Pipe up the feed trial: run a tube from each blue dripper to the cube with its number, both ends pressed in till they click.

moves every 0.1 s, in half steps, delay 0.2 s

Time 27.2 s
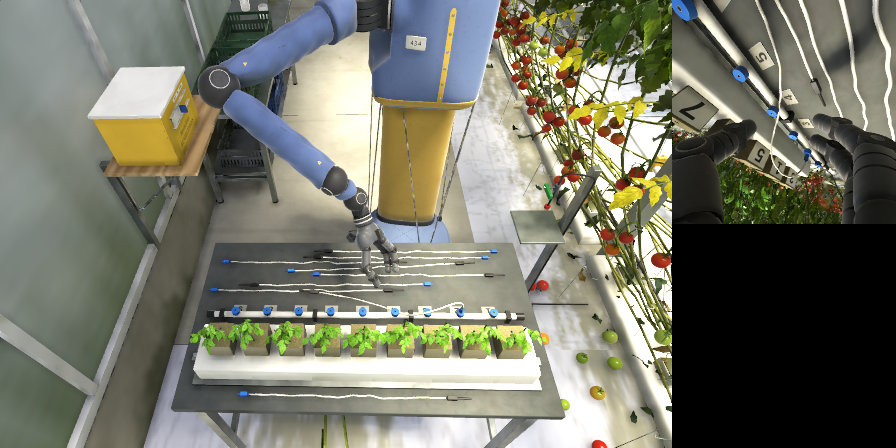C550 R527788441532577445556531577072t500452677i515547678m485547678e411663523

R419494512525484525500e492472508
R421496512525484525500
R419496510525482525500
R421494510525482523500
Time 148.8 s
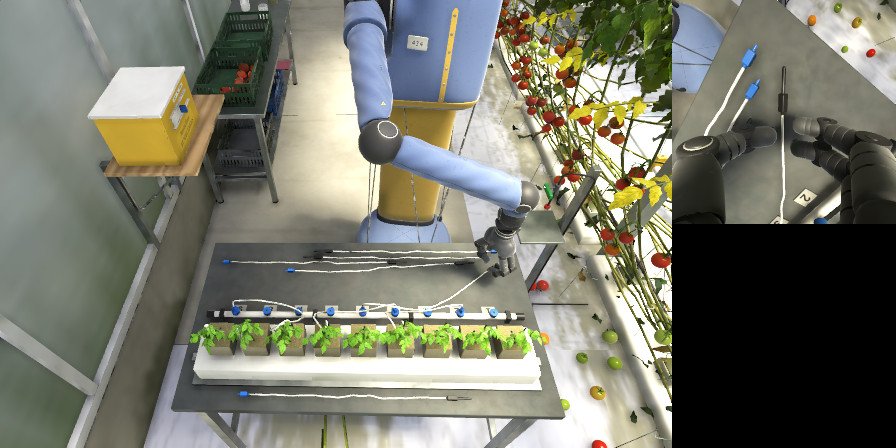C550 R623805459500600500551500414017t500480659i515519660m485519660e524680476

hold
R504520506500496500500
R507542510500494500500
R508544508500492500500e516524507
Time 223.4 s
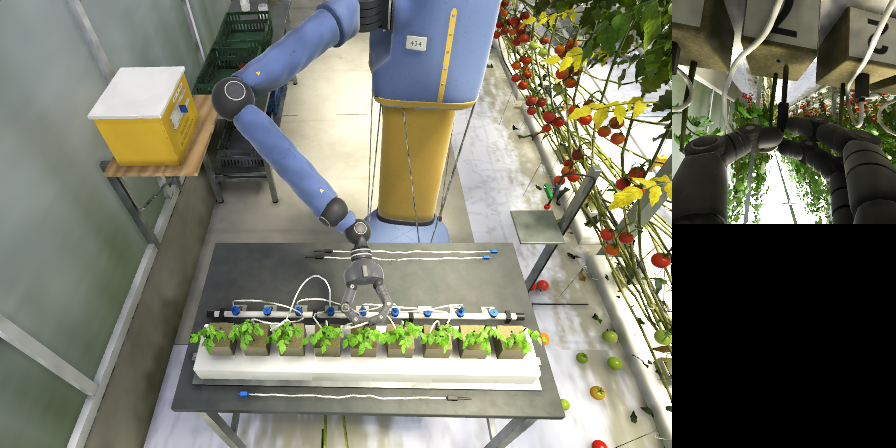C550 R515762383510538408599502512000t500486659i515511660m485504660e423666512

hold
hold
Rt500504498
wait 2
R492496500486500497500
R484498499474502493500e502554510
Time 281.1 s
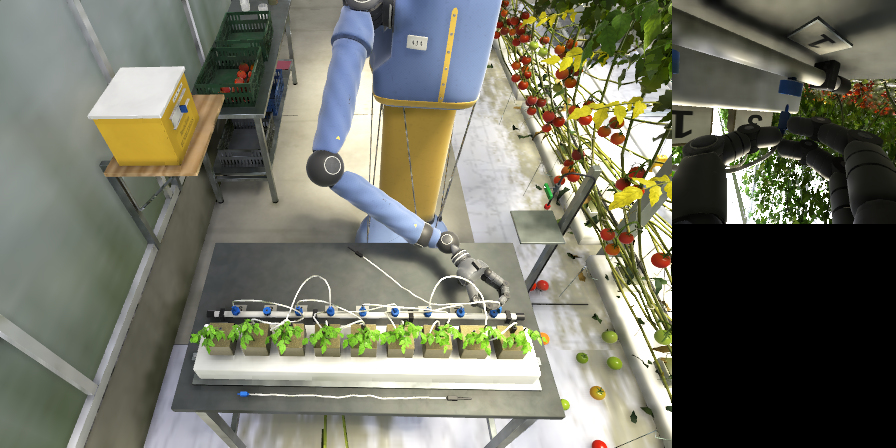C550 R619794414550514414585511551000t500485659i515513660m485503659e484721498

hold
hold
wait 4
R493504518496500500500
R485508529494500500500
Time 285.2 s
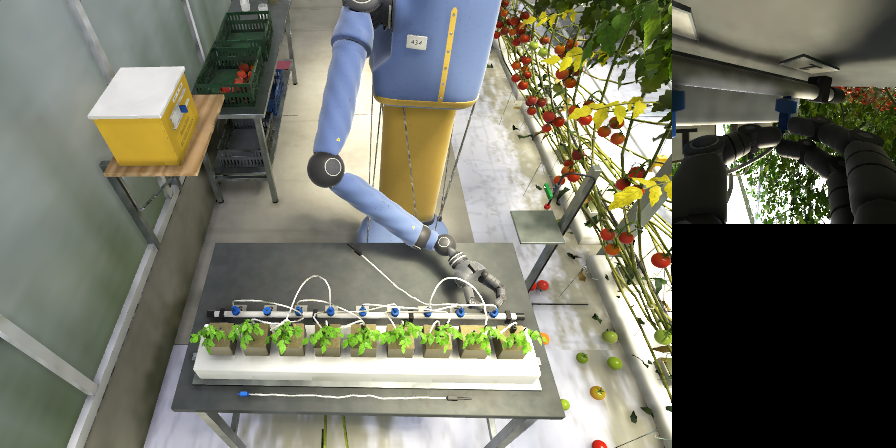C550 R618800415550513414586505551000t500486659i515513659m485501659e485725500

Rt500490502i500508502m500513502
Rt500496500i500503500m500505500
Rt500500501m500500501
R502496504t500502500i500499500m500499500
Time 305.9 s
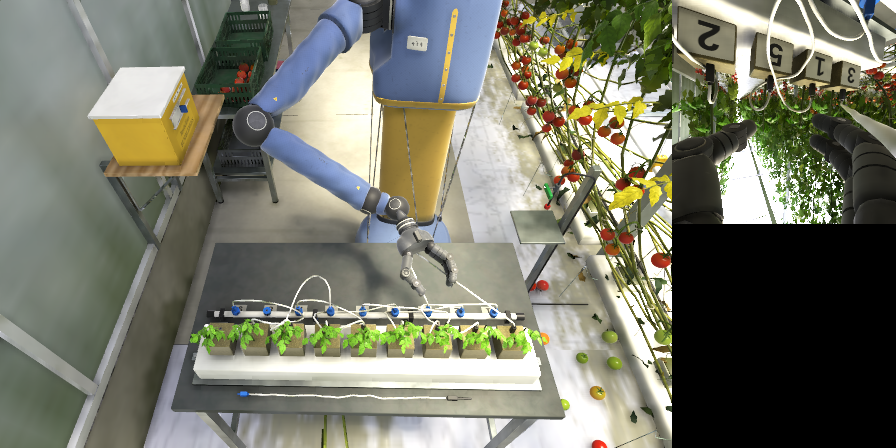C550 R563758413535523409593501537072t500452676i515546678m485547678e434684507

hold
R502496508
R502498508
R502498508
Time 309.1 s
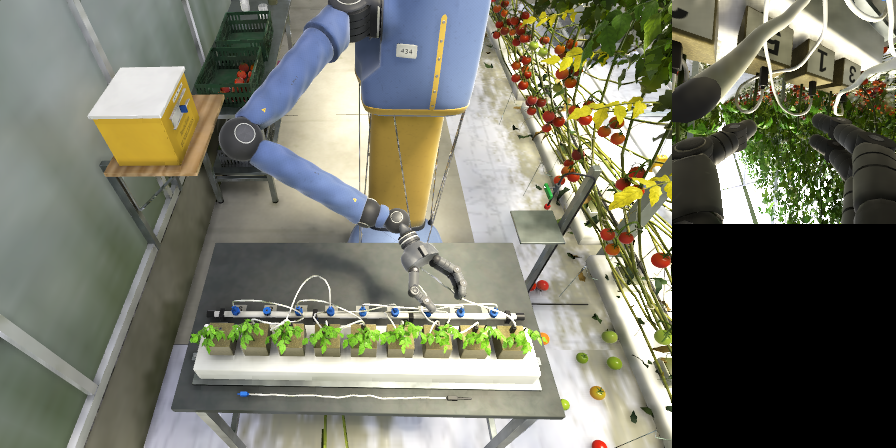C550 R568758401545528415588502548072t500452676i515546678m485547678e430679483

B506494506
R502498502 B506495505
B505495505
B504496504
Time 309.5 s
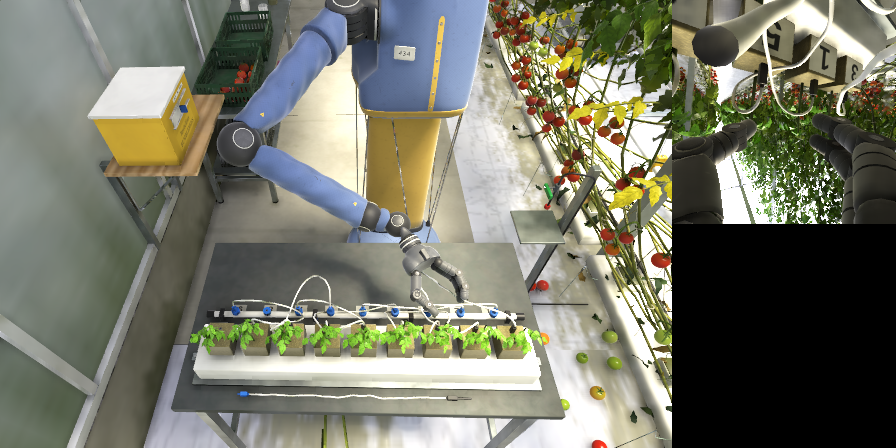C550 R569758398547528416587502549072t500452676i515546678m485547678e429679478

B504496504
B504497503
B503498502
B502498501
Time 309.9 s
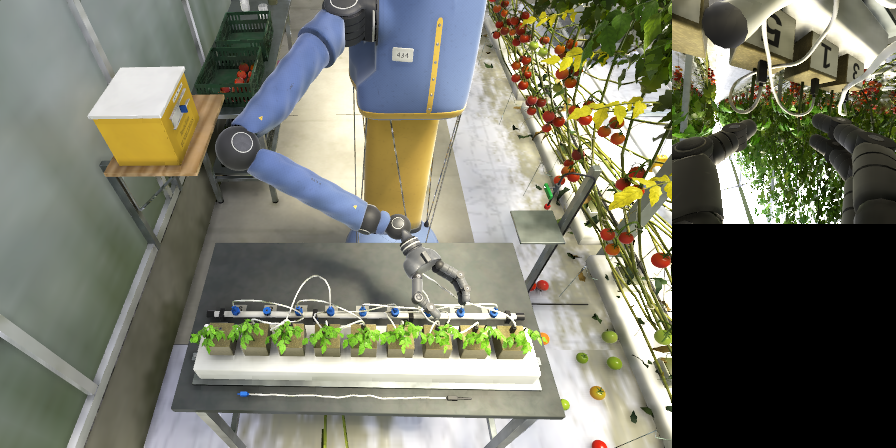C550 R570758396548528417586502550072t500452676i515546678m485547678e429679474

hold
B500500501
hold
B501499501
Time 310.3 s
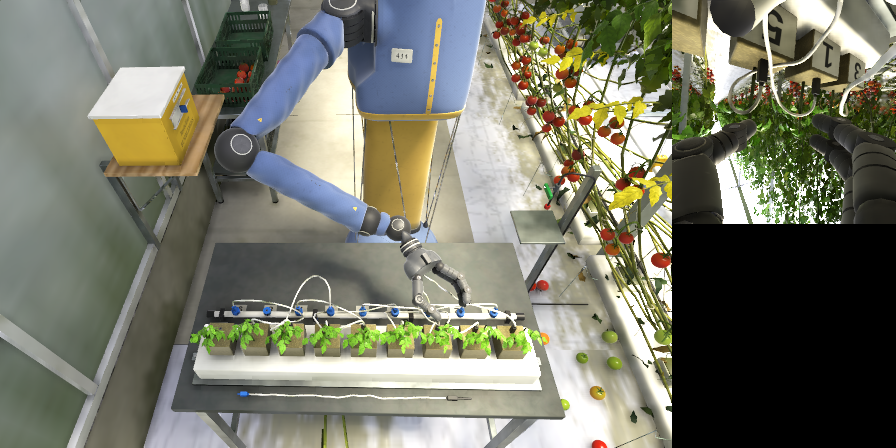C550 R570758395548528417586502551072t500452676i515546678m485547678e428679472

B502498502
B503498502
B503497502
B503497503
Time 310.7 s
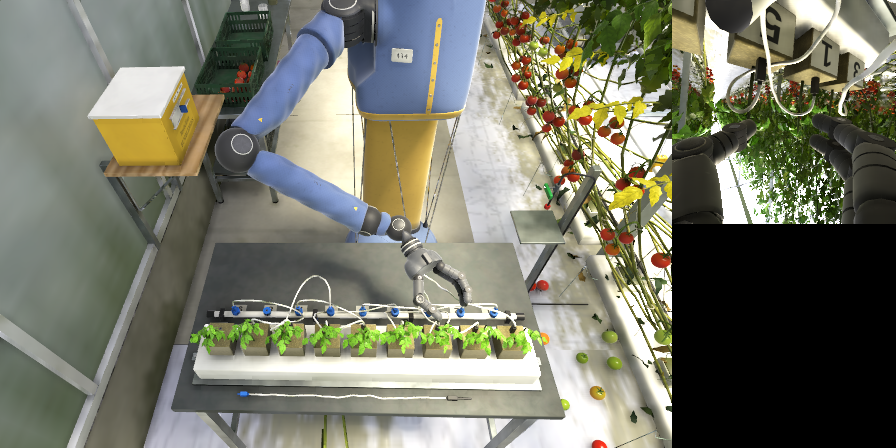C550 R570758395549528417586502551072t500452676i515546678m485547678e429679471

B504497504
B504497503
B503497503
B503497503
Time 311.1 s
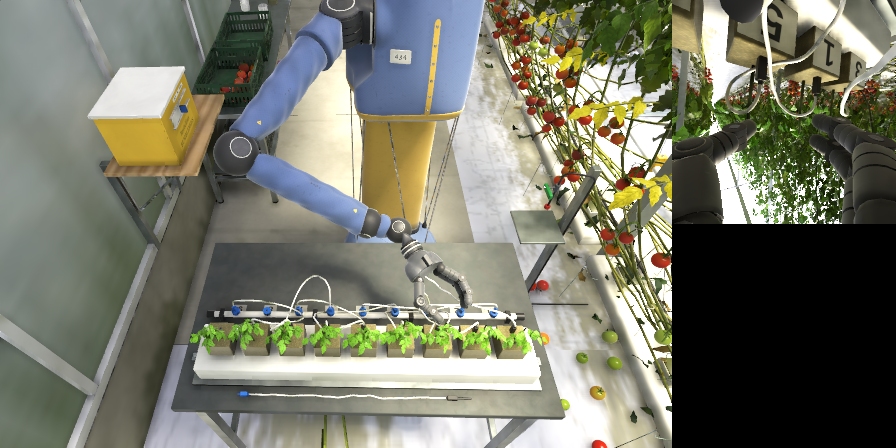C550 R571758393549528418585502552072t500452676i515546678m485547678e429679469

B503497502
B502498502
B502499502
hold
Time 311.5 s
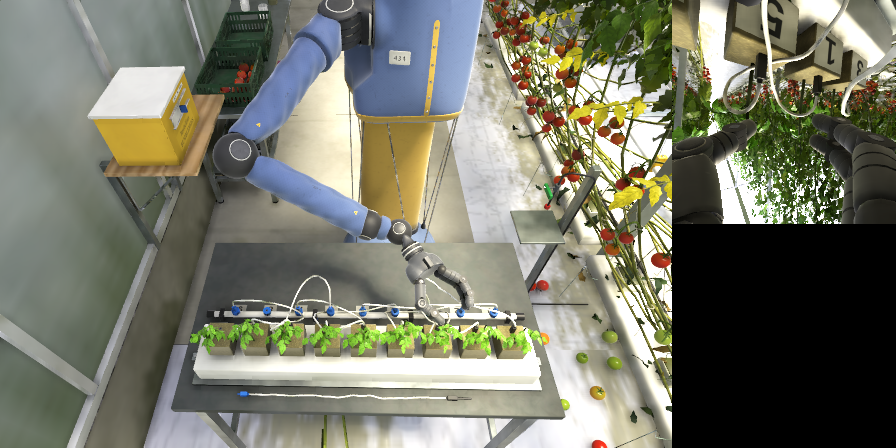C550 R571758392550528418585502553072t500452676i515546678m485547678e428679466

hold
hold
R502498502
hold
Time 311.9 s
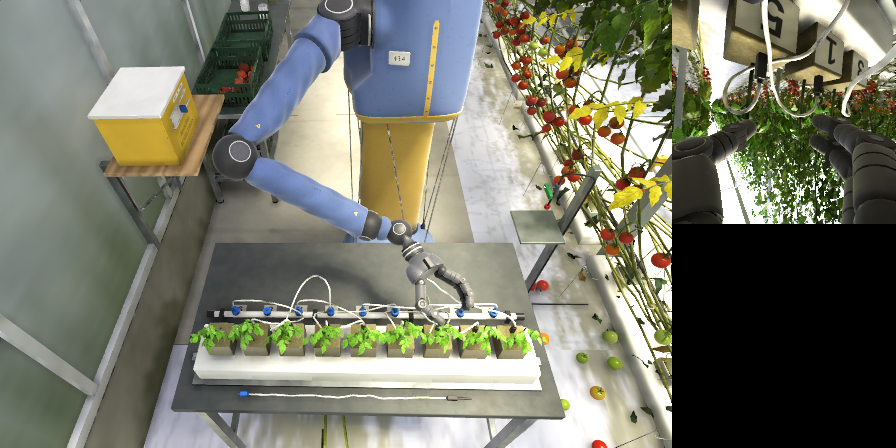C550 R571758392550528418585502552072t500452676i515546678m485547678e428679465

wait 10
Rt500501500
hold
hold
R506492506498500498500
R507486510494500494500
R511478513489502487500
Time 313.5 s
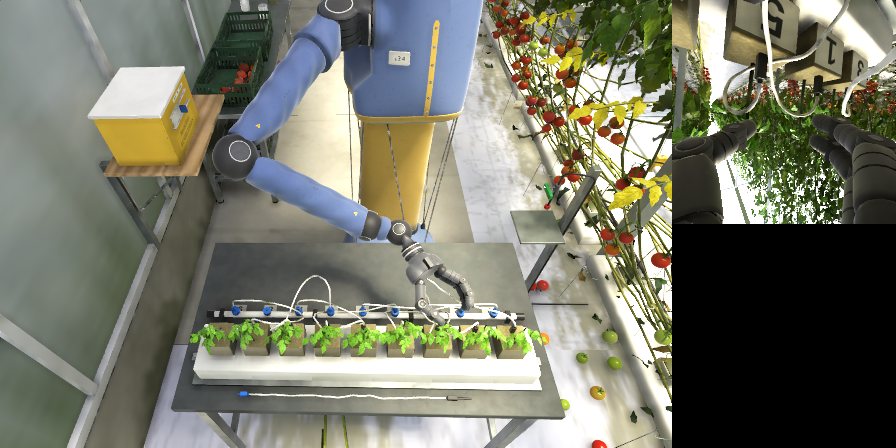C550 R571758392550528418585502553071t500452677i515546678m485547678e428679466

R515472515485502483500t500499500
R515468513483502479500
R514464509481502477500e522550505
R514466509479502477500e526554505
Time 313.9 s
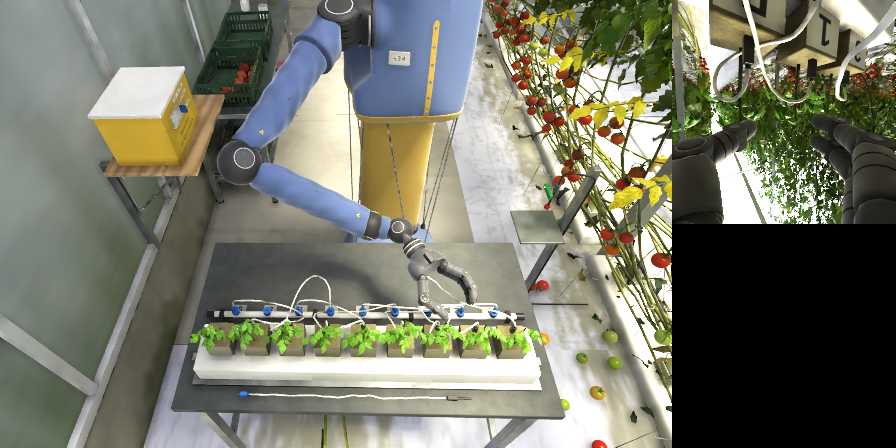C550 R574753394552516416585497552071t500452677i515546678m485547678e430685466

R514466509479502477500e528558507
R512468509479504477500
R510468508479504477500e523570519
R508470508479502477500e516582531
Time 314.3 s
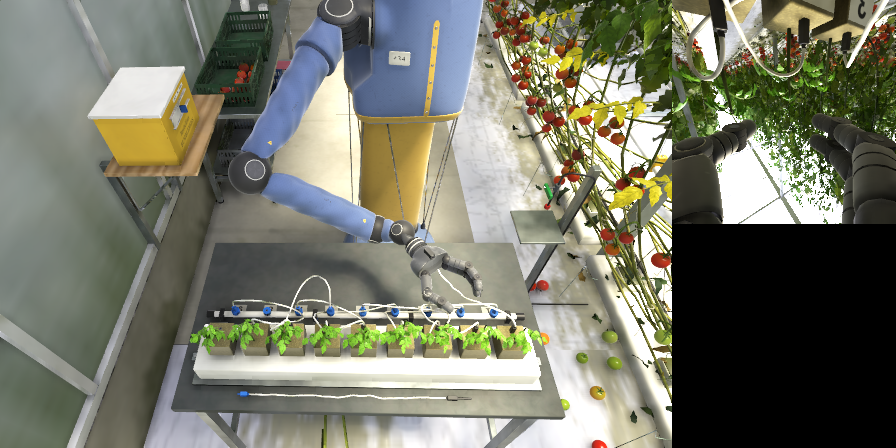C550 R576745396551496414585489552072t500452676i515546678m485547678e434696468

R508470508479502479500e516586537
R507474510479504479500e518584539
R505476510481502479500e520576539
R504484508487502485500e514558533
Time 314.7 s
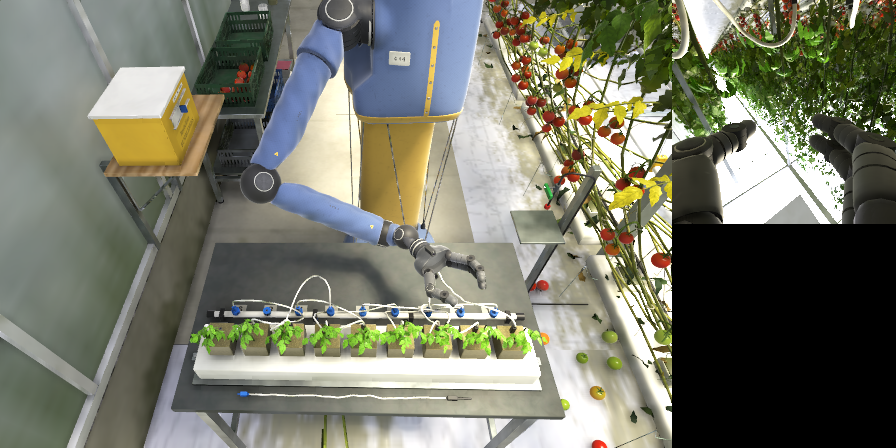C550 R577739397547475415584483552072t500452676i515546678m485547678e438712473

R504490506492502492500e509540522
R502494502494502496500
R502496502496500498500
hold
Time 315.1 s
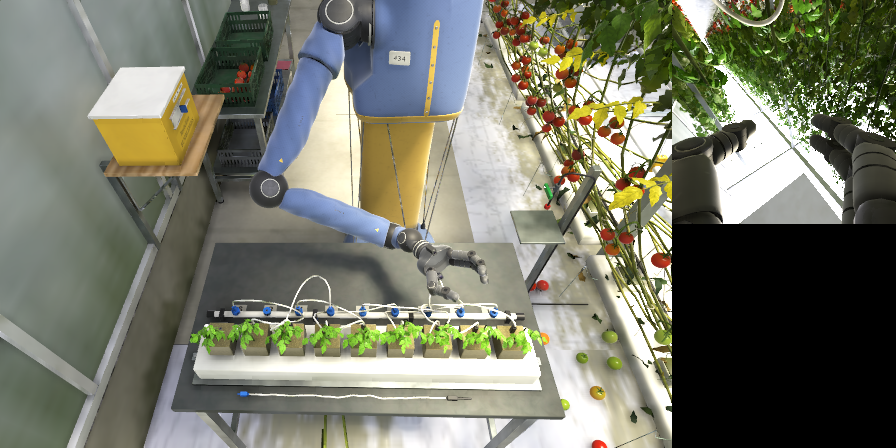C550 R578736398543465417583479552072t500452676i515546678m485547678e441724480

hold
hold
hold
hold
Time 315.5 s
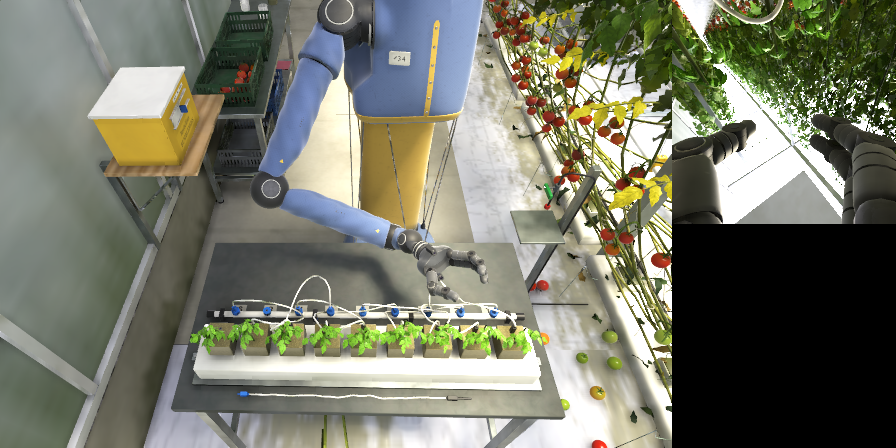C550 R578735398543463418582479553072t500452676i515546678m485547678e442725480

hold
hold
hold
hold
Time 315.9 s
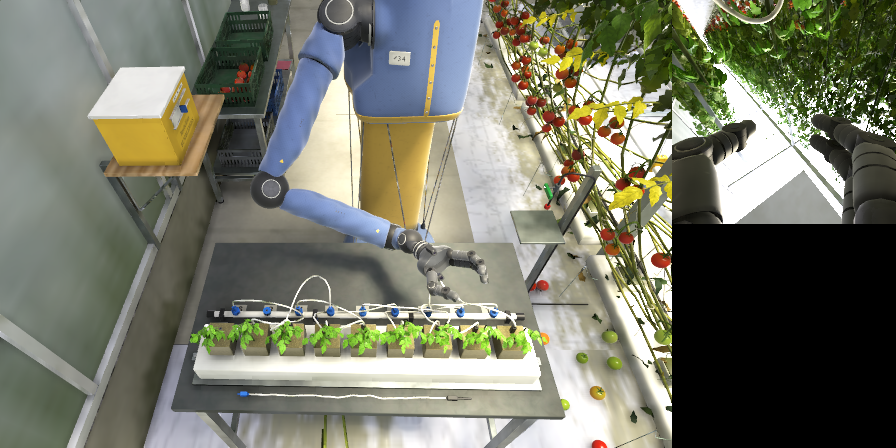C550 R578735398543463418582479553072t500452677i515546678m485547678e442725480

hold
R491506524504500502500t500507491i500492487m500492487e474522531
R478516549508502506500t500511486i500488482m500488482e453528550
R467528564513502515500t500512483i500490484m500489484
R465534568517502521500t500510489i500490492m500490492
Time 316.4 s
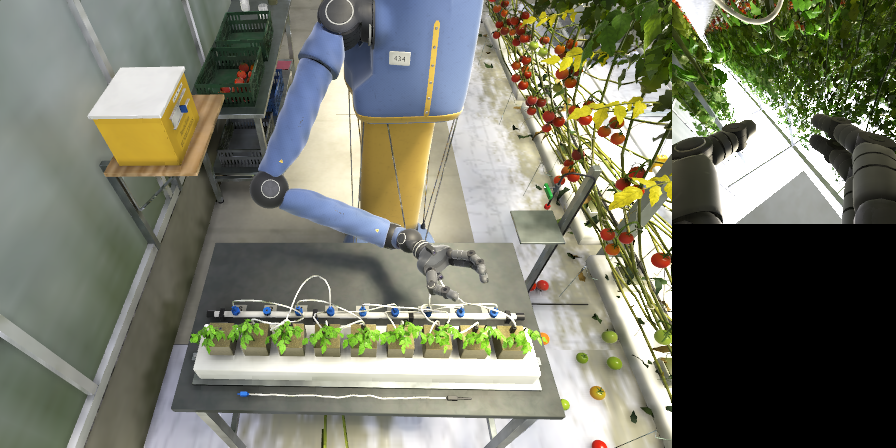C550 R577736400543465417583479552068t500453675i515544676m485544676e440727483

R465544568521500523500i500497498m500496498
R465552564523500523500i500495499m500495499e440480529
R467558556523500523500t500502500i500496500m500496500e449478523
R469564551523500523500t500498503i500497499m500497499e453480526
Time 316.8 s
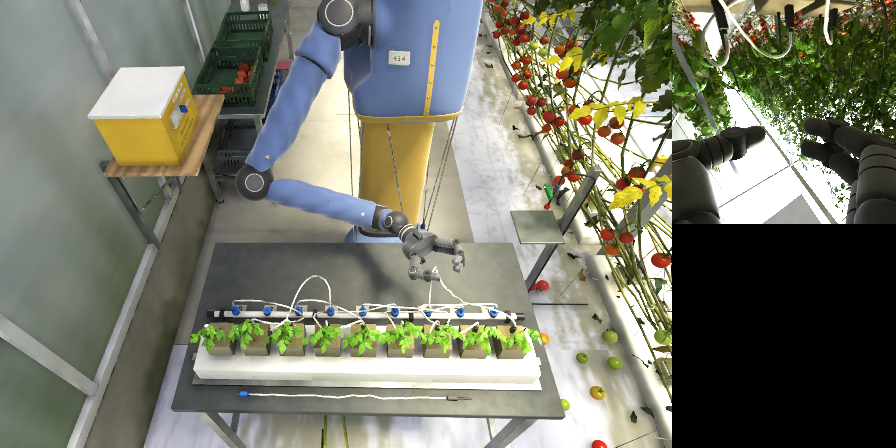C550 R569745414546482413586484548040t500468659i515530660m485531660e426727492

R472570545523500525500t500507497i500490497m500490497e459480522
R476574539523498525500t500504498i500498499m500498499e465478514
R481576529523498523500t500510495i500494498m500494498e472476507
R485578519521498521500t500499502i500504502m500504502e480476501
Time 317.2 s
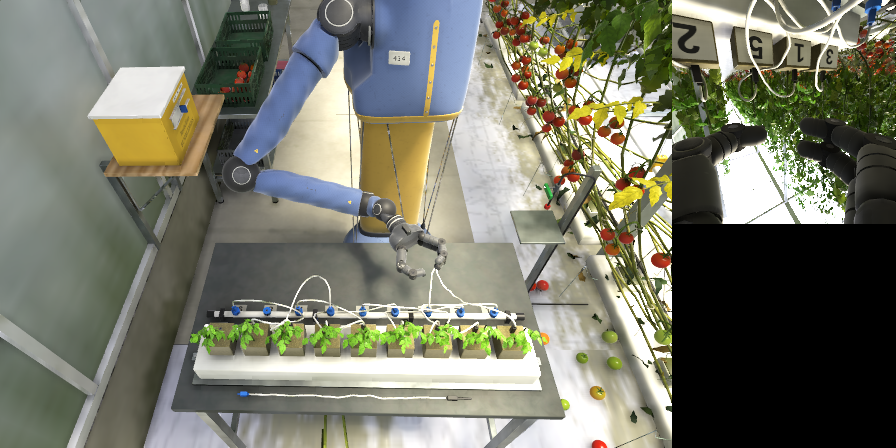C550 R561760425547506412588492546035t500469659i515526659m485526659e417724497

R492570508517498517500t500498502e490484498
R498560500511498513500m500504502e496492496
R504548494506498506500e504500494
R504536492e506502496
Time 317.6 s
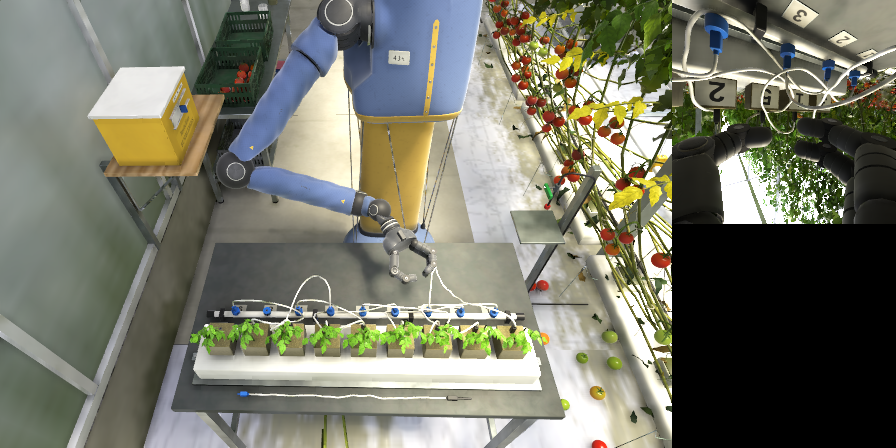C550 R557778430545526415588499547029t500474658i515525660m485525659e414721498

R504518496
hold
hold
hold
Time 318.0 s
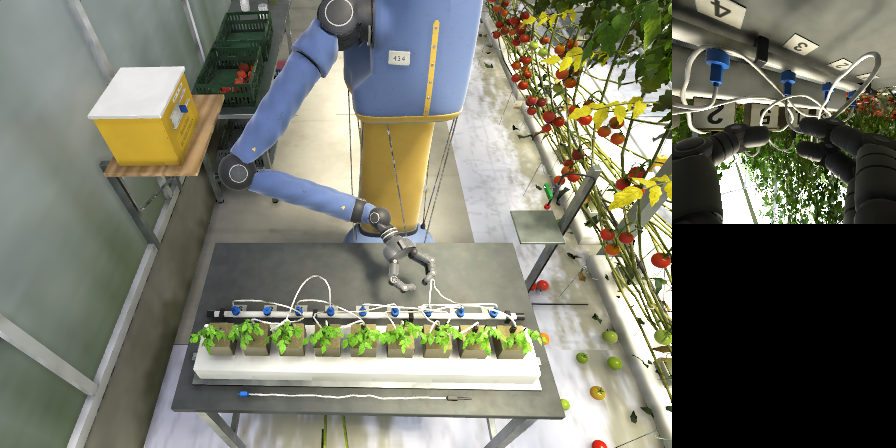C550 R558787428545529416588500547032t500472659i515527660m485526660e415722498

hold
hold
hold
R498518500496500498500
R496538494492500496500
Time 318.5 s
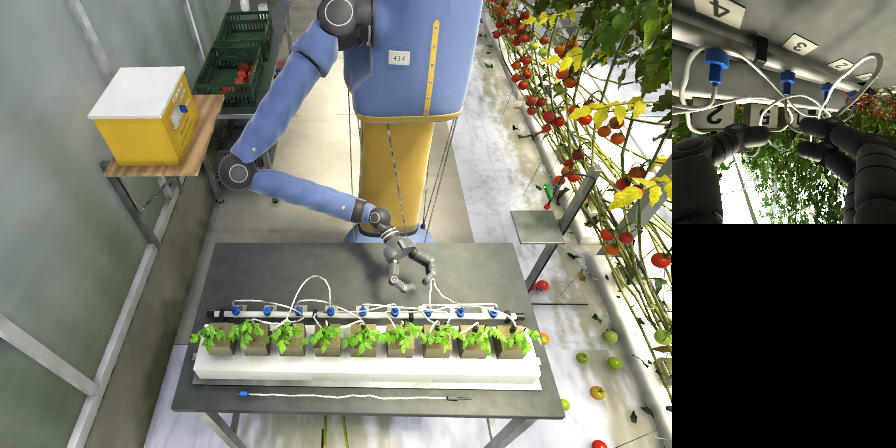C550 R558786428545529416588500547032t500472659i515527660m485526660e415722498

R505548484488500495500
R515544473484500493500e540538498
R524532467486500493500e545534490
R530518465488500495500e543528488
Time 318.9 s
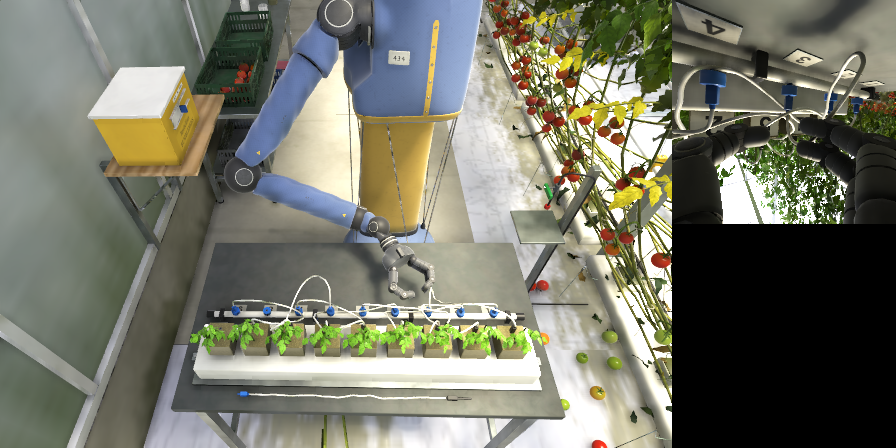C550 R558795425547522414588500548032t500472659i515527660m485526660e418727499

R530508469e535518488
R523502475498502500500i500499500e525506487
R517500479
R515498485500500500500
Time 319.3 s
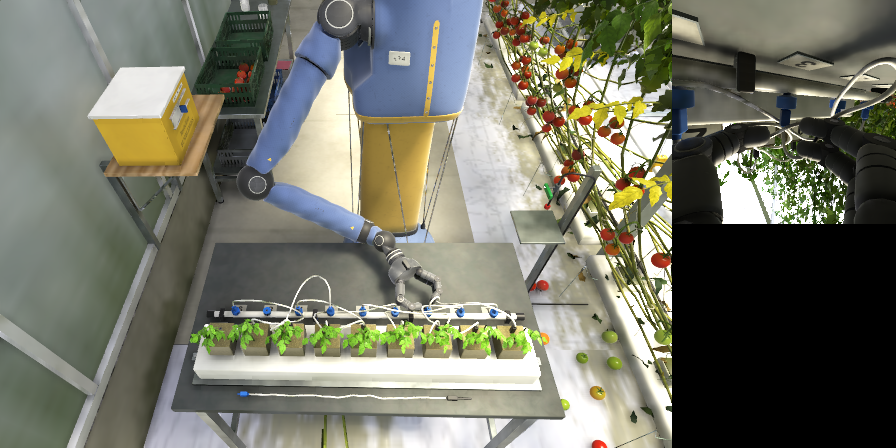C550 R564799417547514413588500548032t500472659i515527660m485526660e427734497

R508498492
R504498498
Ri500501500
Rt500504500i500496500m500496500
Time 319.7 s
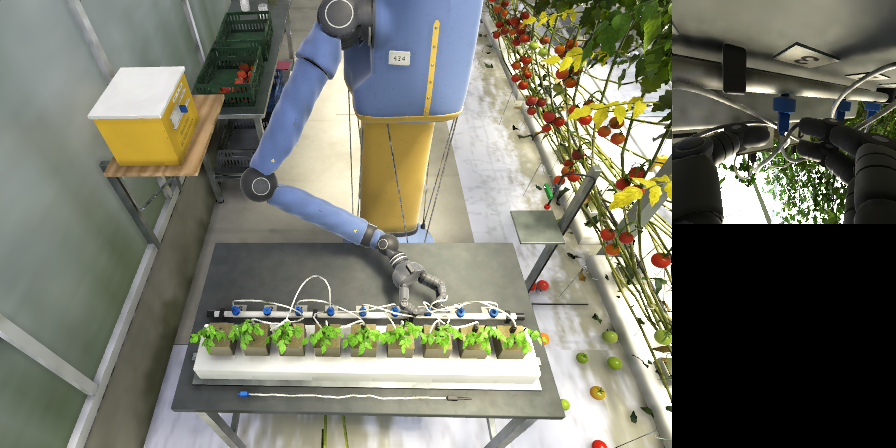C550 R566799414547514413588500547032t500472659i515526660m485527660e430734495

Rt500505500i500495500m500495500
Rt500505500m500495500
Rt500503500i500495500m500495500
Rt500503500i500495500m500495500
Ri500495500m500495500
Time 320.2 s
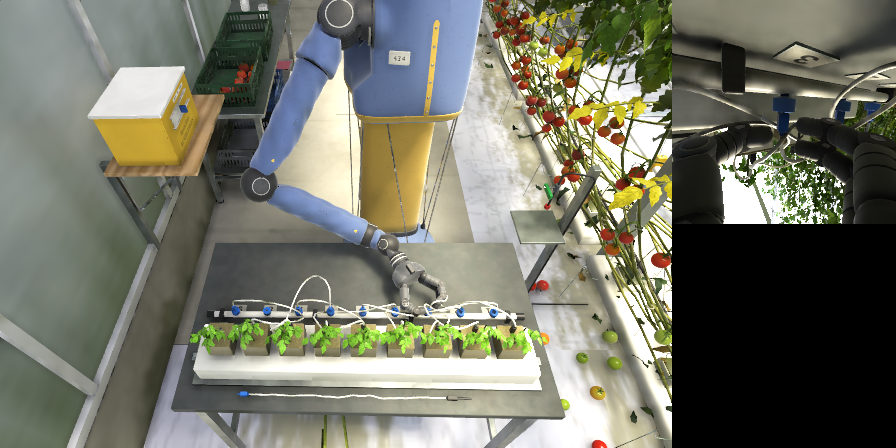C550 R566799414547514413588500547024t500476659i515523660m485523660e430734495

Rt500503500i500494500m500495500
Rt500503500i500494499m500495500
Rt500504500i500494499m500495500
Rt500504500i500494499m500495500
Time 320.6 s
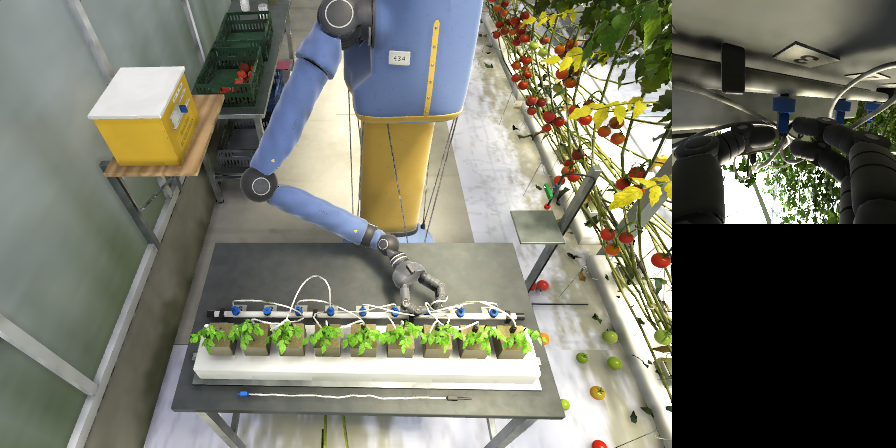C550 R566799414547514413588500547017t500479659i515518661m485518660e430734495

Rt500504500i500494499m500495500
Rt500499500i500494500m500495500
Ri500499499m500495500
Rm500494500
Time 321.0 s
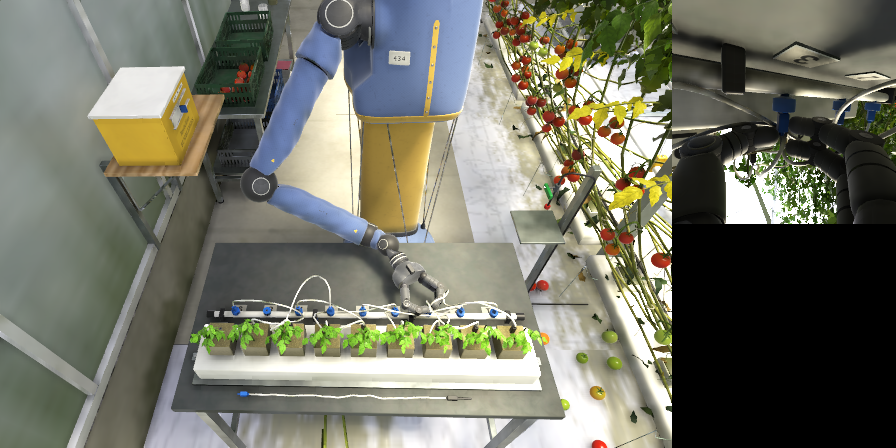C550 R566799414547514413588500547008t500483659i515514661m485512660e430734495

Rm500494499
Rt500501500i500498499m500498500
Rt500509495i500492496m500495496
Rt500515493i500488494m500491494
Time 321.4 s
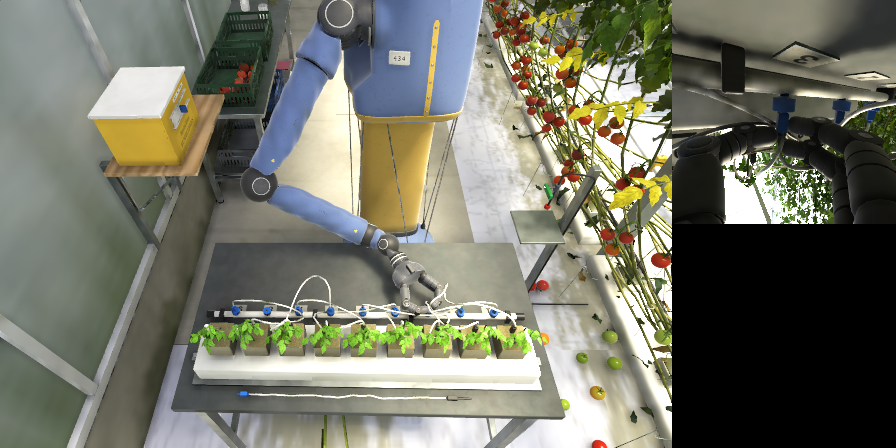C550 R566799414547514413588500547006t500481659i515513661m485506661e430734495

Rt500514493i500488494
hold
hold
Rt500512493i500488494m500491495
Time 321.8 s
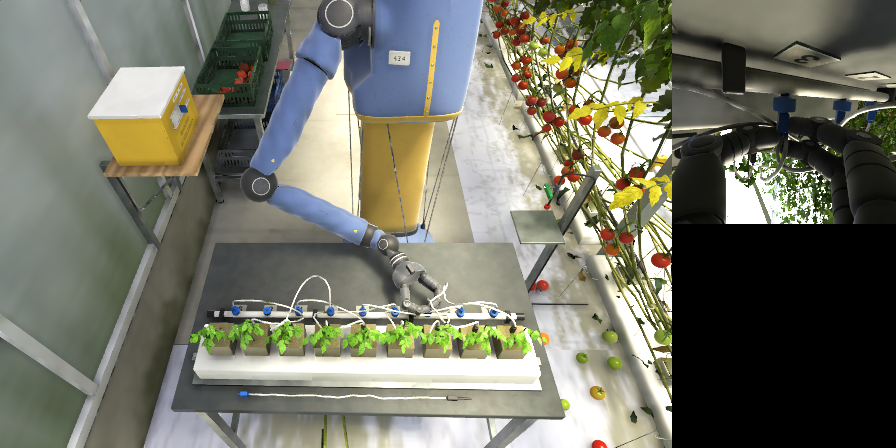C550 R566799414547514413588500547001t500485658i515512660m485505659e430734495

Rt500513493i500487494m500490495
R504500502i500487493m500490494
R504502502t500514492i500486493m500489494
R504506502t500516490i500484491m500487492
R506512504t500519488i500482490m500485491
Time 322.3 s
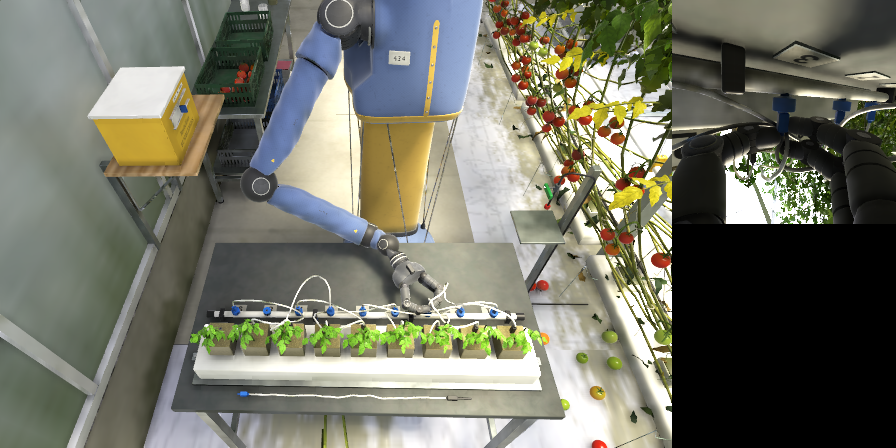C550 R567799414547514413588500547000t500485658i515511660m485505659e430734495

R506522504t500521486i500481488m500484489
R506528506t500523484i500479487m500482488
R506530508t500524483i500478487m500482487
R506532506t500524484m500483488
